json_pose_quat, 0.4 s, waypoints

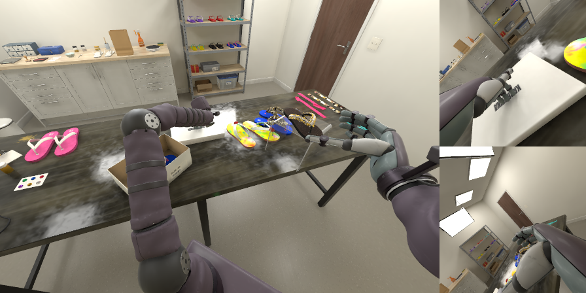R 428 -42 448, 49 86 -17, 87 -48 8, 114, tips 15 -24 137, 21 109 141, 4 109 141, -13 110 136, -28 111 118. L 682 505 52, -9 1 -100, -73 -68 6, 0, tips 61 -118 83, 28 -101 139, 4 -98 140, -12 -99 136, -28 -108 120. Camera 43 39 675, 64 34 -69, 47 -88 0
{"right": {"position": [0.428, -0.042, 0.448], "rotation": [0.301, -0.644, -0.411, -0.571], "gripper": 0.114, "thumb": [0.015, -0.024, 0.137], "index": [0.021, 0.109, 0.141], "middle": [0.004, 0.109, 0.141], "ring": [-0.013, 0.110, 0.136], "little": [-0.028, 0.111, 0.118]}, "left": {"position": [0.682, 0.505, 0.052], "rotation": [0.012, 0.916, -0.400, -0.042], "gripper": 0.000, "thumb": [0.061, -0.118, 0.083], "index": [0.028, -0.101, 0.139], "middle": [0.004, -0.098, 0.140], "ring": [-0.012, -0.099, 0.136], "little": [-0.028, -0.108, 0.120]}}

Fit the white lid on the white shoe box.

{"right": {"position": [0.429, -0.041, 0.448]}, "left": {"position": [0.677, 0.501, 0.038], "rotation": [0.035, 0.913, -0.403, -0.053], "thumb": [0.061, -0.118, 0.084], "index": [0.032, -0.093, 0.139], "middle": [0.006, -0.093, 0.143], "ring": [-0.013, -0.099, 0.136]}}
